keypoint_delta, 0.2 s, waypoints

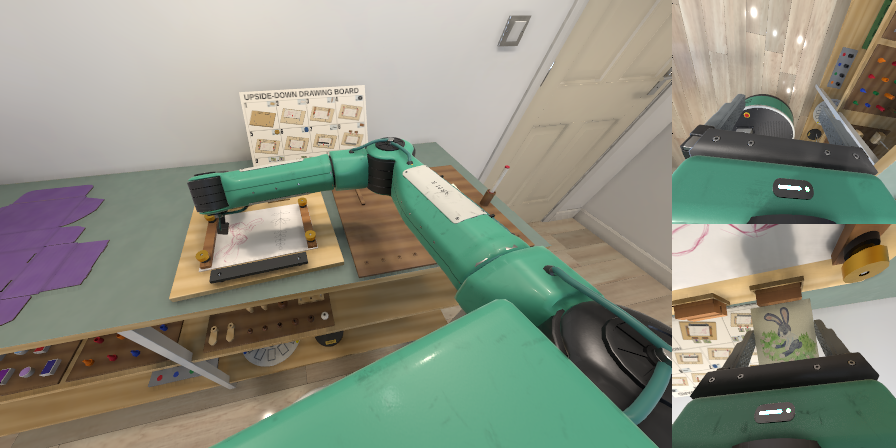R -300 396 535, -22 53 82, -97 0 -26, 86. L -610 442 -182, 1 100 1, -21 0 98, 110. Base. Head -23 46. Camera 486, 0 72 70, 100 0 0

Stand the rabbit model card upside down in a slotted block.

R500506500490500496509500501 L500500500500500500500500500 B500500500
